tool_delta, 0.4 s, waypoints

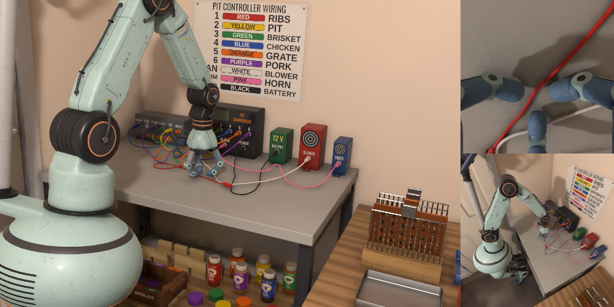R -70 522 1431, 0 100 0, 67 0 74, 27, tips 0 -21 133, 18 10 133, -18 11 132. Base. Camera 529, 1 30 95, 100 -4 0

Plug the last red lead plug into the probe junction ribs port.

R502500508500501500501t500500500i500500500m500500500 B500500500
